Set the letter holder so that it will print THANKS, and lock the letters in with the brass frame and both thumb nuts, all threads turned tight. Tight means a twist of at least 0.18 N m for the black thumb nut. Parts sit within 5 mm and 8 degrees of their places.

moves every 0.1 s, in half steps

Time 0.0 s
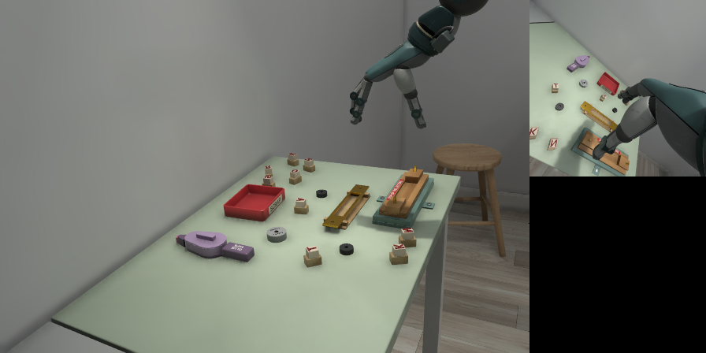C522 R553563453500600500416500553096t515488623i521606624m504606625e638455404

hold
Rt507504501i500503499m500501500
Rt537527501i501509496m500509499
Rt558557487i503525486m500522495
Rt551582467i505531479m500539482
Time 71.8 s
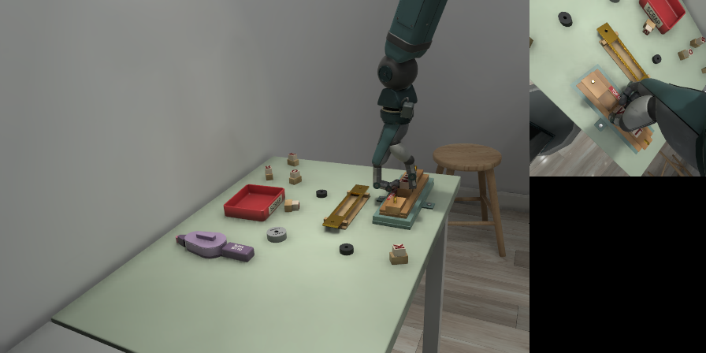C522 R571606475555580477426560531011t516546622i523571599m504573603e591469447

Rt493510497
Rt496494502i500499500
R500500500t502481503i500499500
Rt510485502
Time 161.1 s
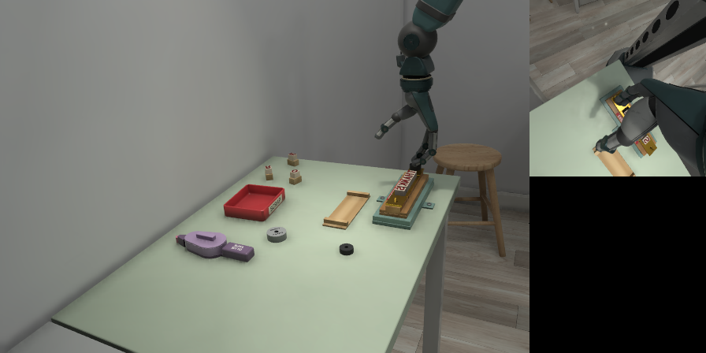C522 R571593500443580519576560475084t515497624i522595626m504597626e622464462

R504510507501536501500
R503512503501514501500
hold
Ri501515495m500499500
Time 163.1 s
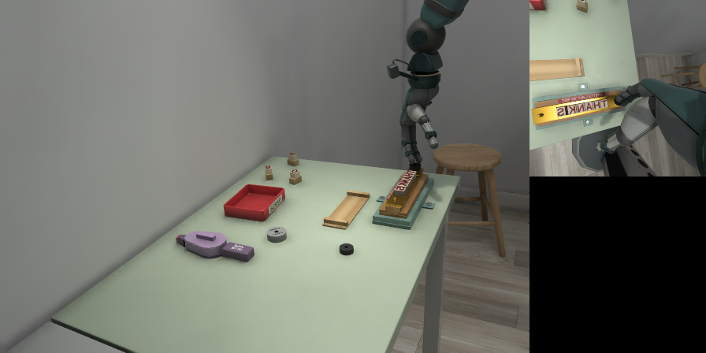C522 R582592487517580442477560577084t515497624i521596625m504596626e625463463

R523500508500386500500
R520500514500384500500
R519500518500384500500
R516500521500384500500
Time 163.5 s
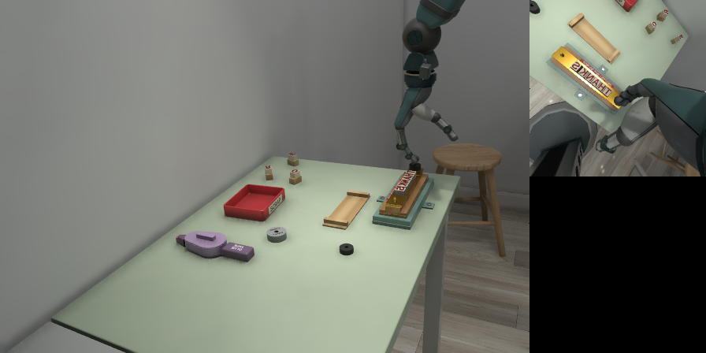C522 R587592492554580474428560535084t515497624i521596625m504596626e625464464

R512500522500384500500
R505500524500382500500
R501502525500382500500
R495502526500382500500
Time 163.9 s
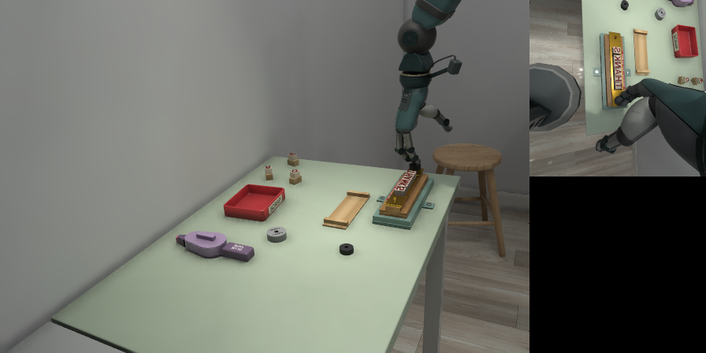C522 R588593499555580523426560469084t515497624i521596625m504596626e623465465

R488500524500382500500
R483498520500380500500
R479500516500380500500
R478500512500380500500
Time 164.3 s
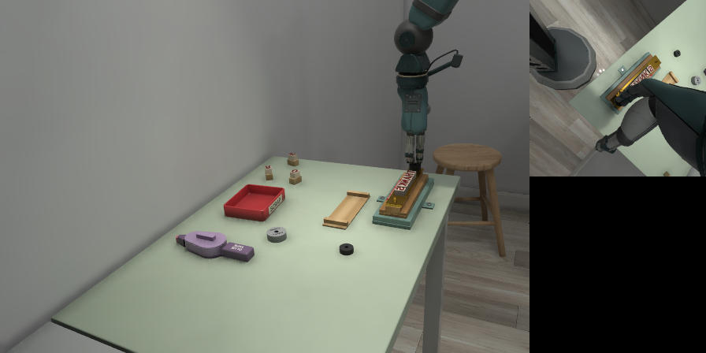C522 R583593504518580557475560424084t515497624i521596625m504596626e622465464

R475500509500382500500
R473500502500382500500
R474500495500384500500
R480500492500402500500
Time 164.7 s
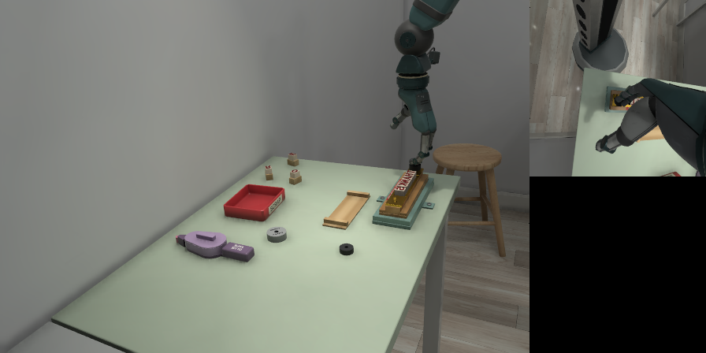C522 R576593504470580552540560431084t515497624i521596625m504596626e622465463

R486502492500426500500
R491510497500460500500
R499514501500490500500
R506512506500530500500
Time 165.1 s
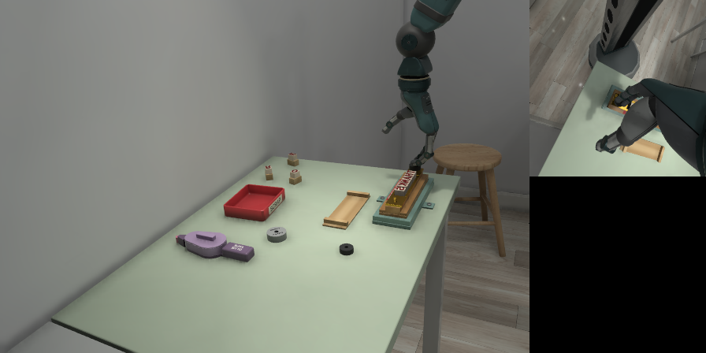C522 R575594503460580544554560441082t515497624i521593626m504595626e622465463

R513510510500564500500
R519508510500594500500i501504499
R524508509501612501500i501505499m501502500
R527508504501620501500i501506499
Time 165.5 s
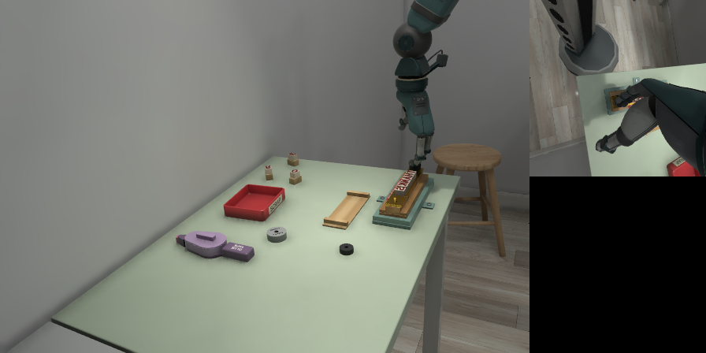C522 R580594505496580560506560420081t515497624i521592626m504595625e621466464

R530508498501622501500i501507499
R528508491501622501500i501507499m501502500
R527508487500622500500i501508499m501502500
R524508481500622500500i501509499m501502501
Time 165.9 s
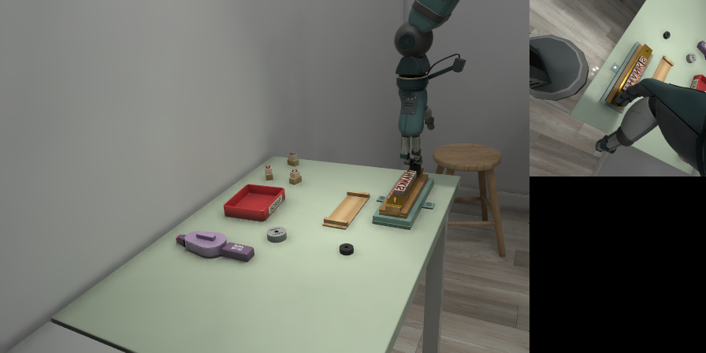C522 R586594502543580542443560444083t515497624i521593626m504596625e622466465

R519508477500622500500m501502501
R512510473500620500500i501509498
R508510472499620499500i501509498
R501510470499620499500i501510498
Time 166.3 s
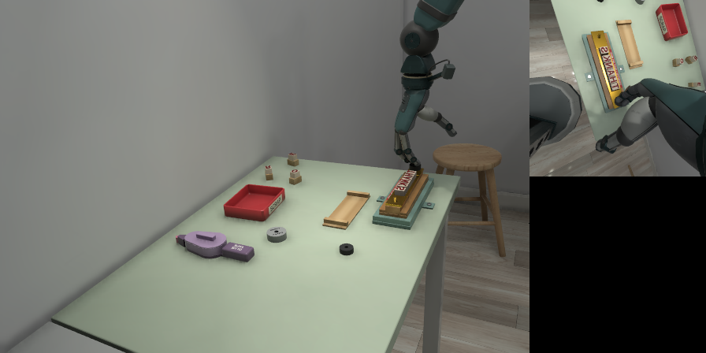C522 R588594495559581496420559506083t515497624i521594625m504596625e623465465

R497510472499620499500
R491510475497618497500i501510498m501501501
R485510478497616497500i501510498
R481510482497616497500i501510498
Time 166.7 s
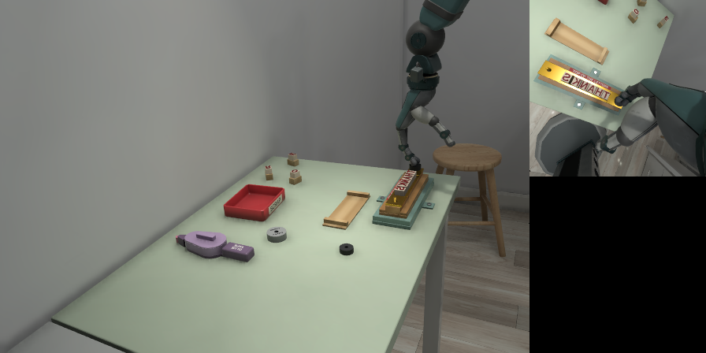C522 R585594489536581454450559564083t515497624i521594626m504596625e625464464

R478510485497616497500i501511498
R476510491497616497500
R474510495497616497500
R473510502497614497500
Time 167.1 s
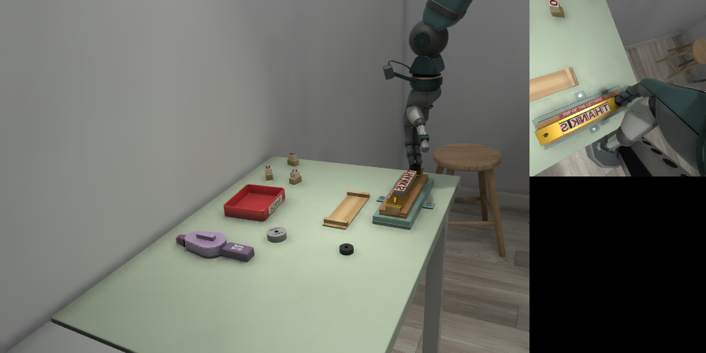C522 R579594487496581441503559581083t515497624i521595626m505596626e625463463

R475512506497614497500i501511497m500501500
R478512512497614497500
R479512516497614497500
R483512520497616497500
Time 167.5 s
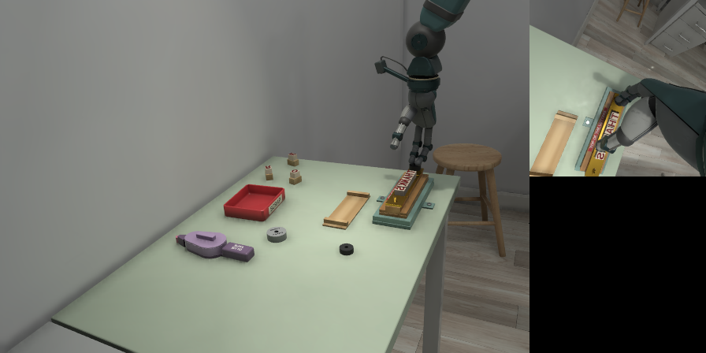C522 R573594491454580461560560553083t515497624i521595625m505596625e624463462

R489512523499616499500
R496512524499616499500m499501500
R499512524500612500500i500512497
R503510520500594500500
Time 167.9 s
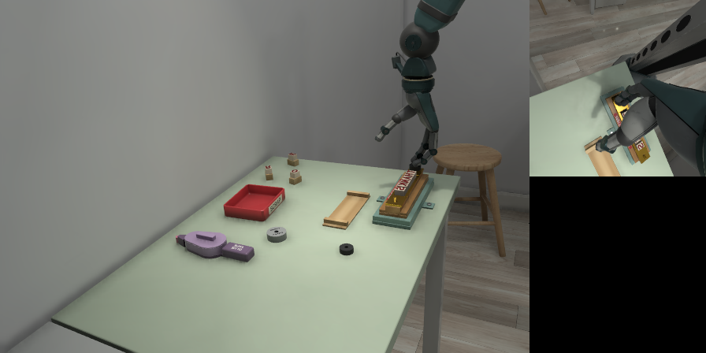C522 R571594498441580511579560486083t515497624i522595625m504596625e622464462

R505510515500570500500i500513497
R503510508500540500500
hold
hold
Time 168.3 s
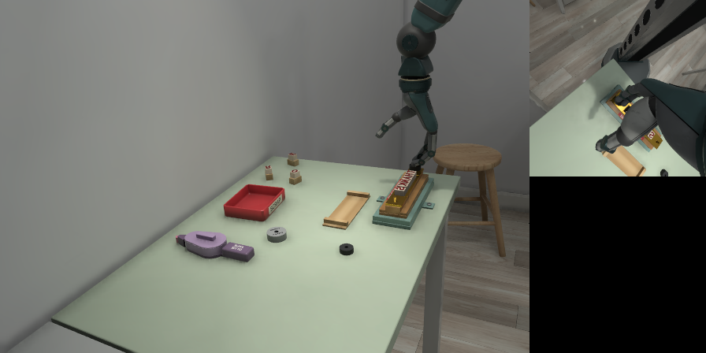C522 R572594500445580524574559468083t515497624i521595625m504596625e622465463

Ri500513497
Ri500514497
R501502499
R503496497501498501500
R501496493501474501500i499512497
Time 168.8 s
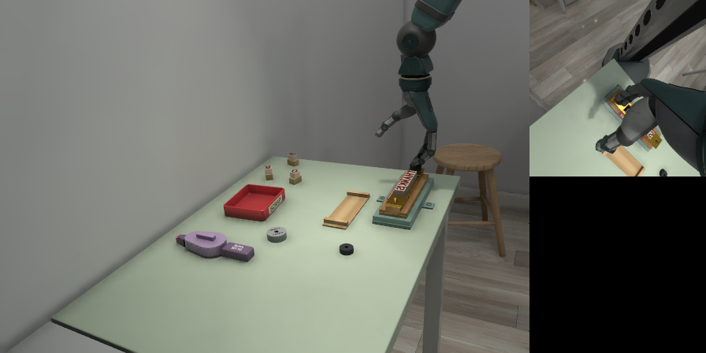C522 R571593500444580523574560470086t515497624i522600625m504597625e622464462

R500498486500446500500m500499500
R498500482500418500500i499506498
R498502479500398500500i500502500
R502502477501388501500i501499500
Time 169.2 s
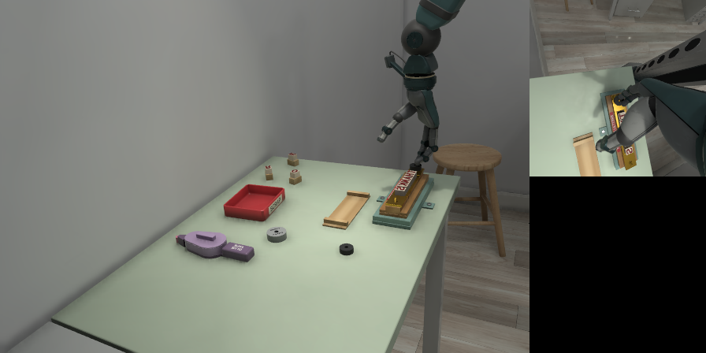C522 R571593495442580486578560518089t515497624i519606624m504596625e624463462

R505502477501386501500i502497501
R511502480501386501500i502495501
R517502480500386500500i502495501
R521502484500388500500i501494501
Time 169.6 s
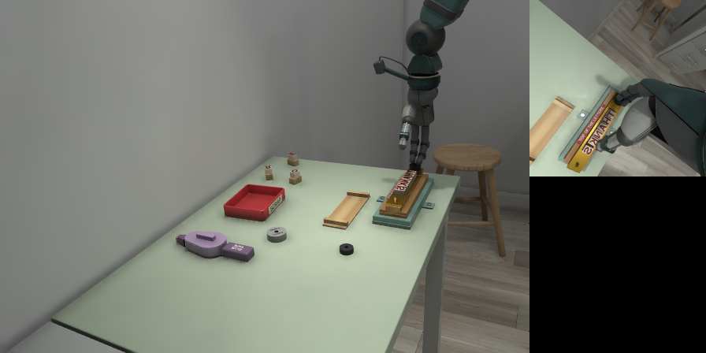C522 R575593489470580448540560569086t515497624i522600625m504596625e625463462

R522500488500388500500
R523500494500386500500i499497501
R524500498500386500500
R526500502500386500500
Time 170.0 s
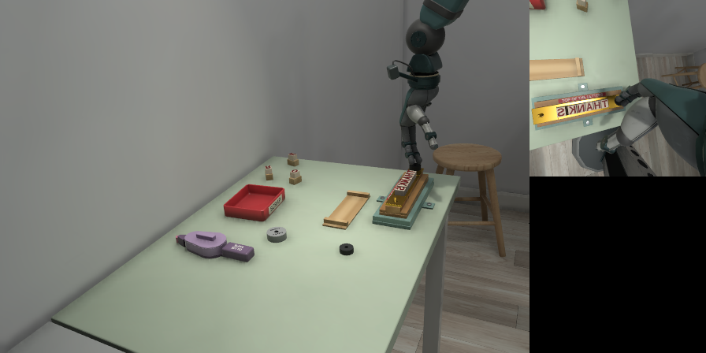C522 R582593488517580442477560576084t515497624i521596626m504596625e625463463

R524500507500386500500
R520500514500386500500
R519500518500386500500
R515500522500384500500
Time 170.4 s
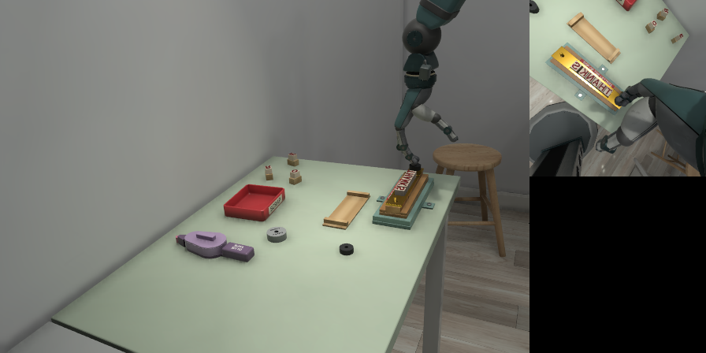C522 R587593492554580474428560535084t515497624i521596626m504596625e624464465

R510500524500384500500
R505500524500382500500
R501500525500382500500
R493500524500382500500
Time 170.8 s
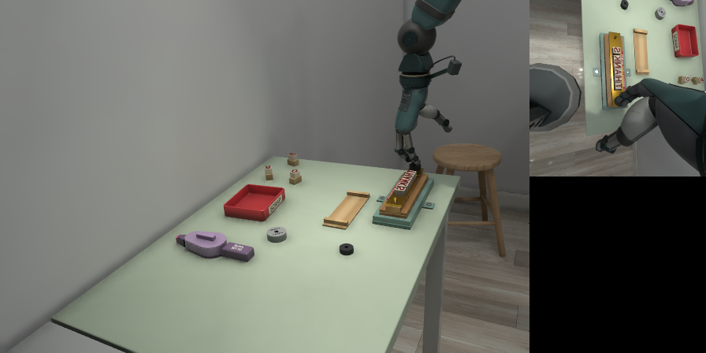C522 R588593499555580523426560470084t515497624i521596626m504596625e623465465

R489500523500380500500
R483500520500380500500
R481500517500380500500
R476500513500380500500
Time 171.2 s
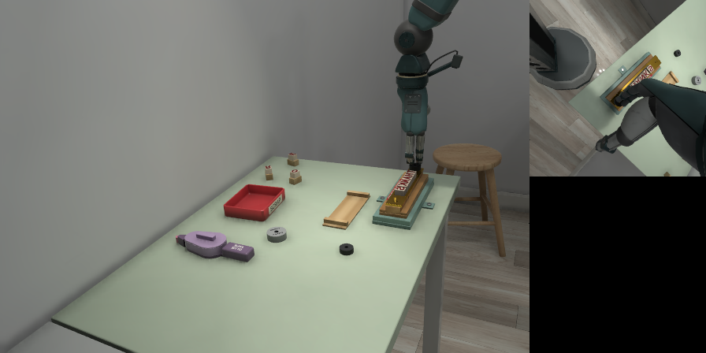C522 R583593504519580557475560424084t515497624i521596626m504596625e622465464

R475500506500382500500
R475500501500382500500
R476500496500384500500
R479500493500402500500
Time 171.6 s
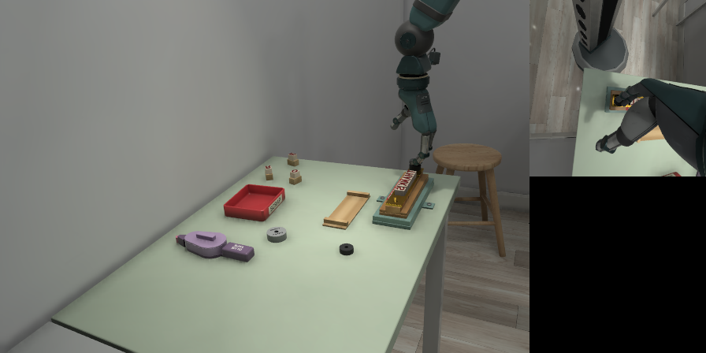C522 R576593504470580552540560431084t515497624i521596626m504596625e622465463

R484502493500426500500
R491510497500458500500
R499514501500490500500
R506512506500530500500
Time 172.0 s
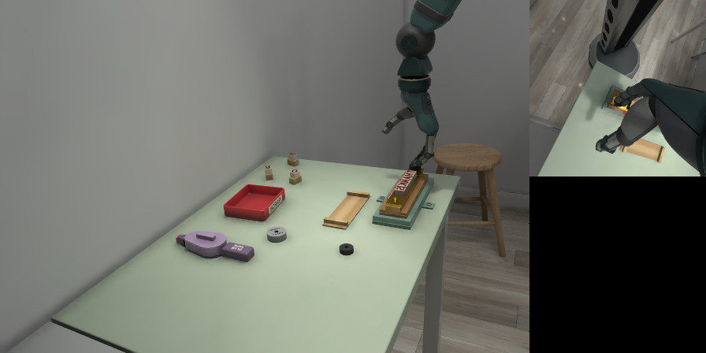C522 R574594503458580543556560442083t515497624i520594626m504596625e622465463

R510510510500564500500
R519510510501594501500i501504499
R526508508501612501500i501506498
R528508502501620501500i502508498m501502500
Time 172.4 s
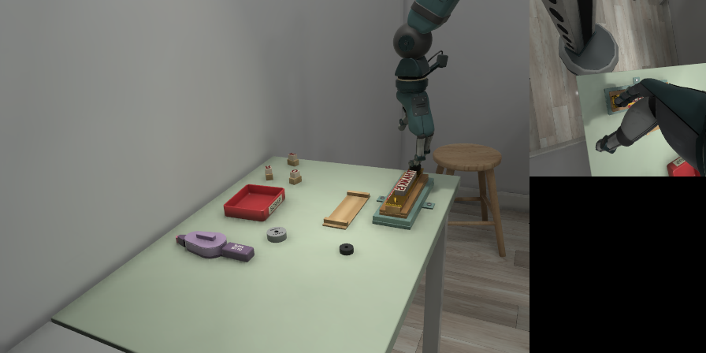C522 R580594505496580560506560420081t515497624i520592626m504594625e621466464

R530508498501622501500m501503500
R528508491500622500500i502508499
R527508484500622500500i502509499
R522508480500622500500i502510499m501503501
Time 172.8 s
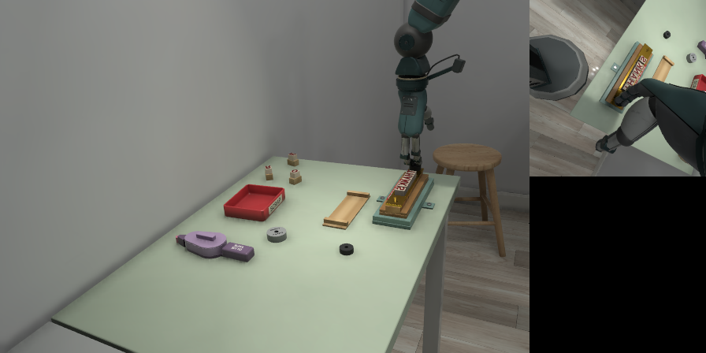C522 R586594502543580542443560444082t515497624i521592625m504595625e621466465

R518508476500622500500
R512508473499620499500i502511498m501503501
R506510470499620499500i502511498
R501510470499620499500i502511498m500503500
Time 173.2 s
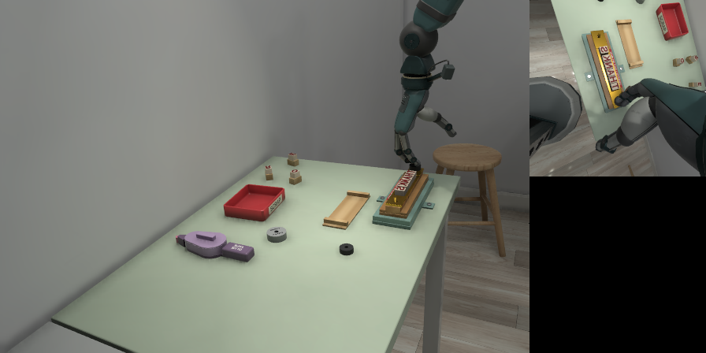C522 R588594495559580496420559506082t515497624i521593626m504595625e623465465

R495510470499620499500i502512497
R490510473499618499500
R484510476497616497500i502512497m500503500
R480510481497616497500i502512498
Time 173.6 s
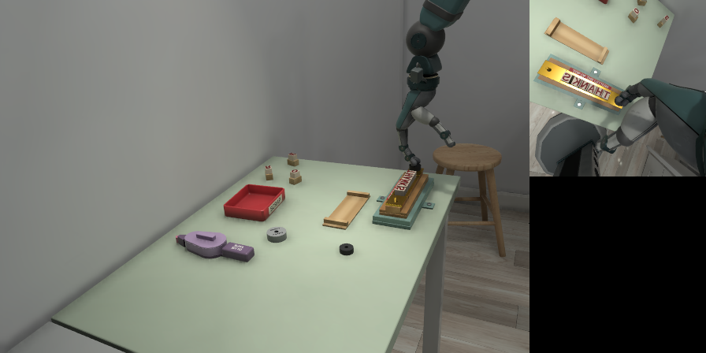C522 R585594489536581454450559563083t515497624i521595625m504596625e624464465

R477510486497616497500
R474510492497616497500
R473510496497614497500
R473512502497614497500i502512497
